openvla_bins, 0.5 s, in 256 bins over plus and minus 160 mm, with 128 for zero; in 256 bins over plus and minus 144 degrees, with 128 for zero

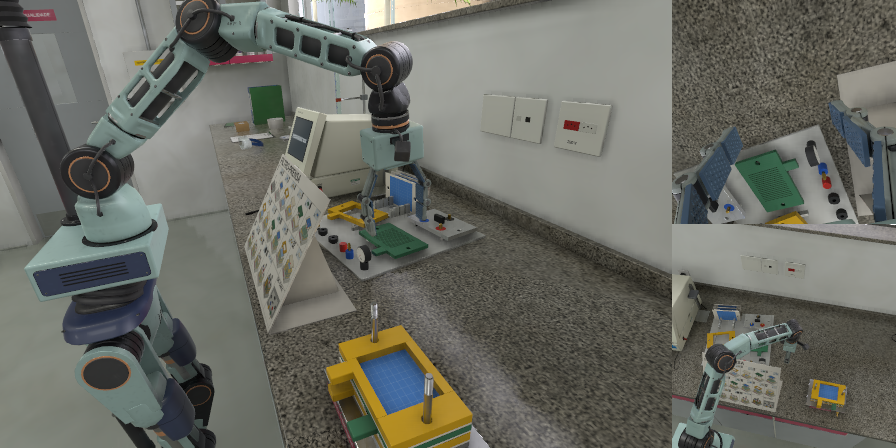R 118 -10 723, 13 86 50, -93 28 -23, 97. Base. Camera 498, -7 -91 -41

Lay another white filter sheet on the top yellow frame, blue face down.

140 86 226 129 128 125 40 128 128 128
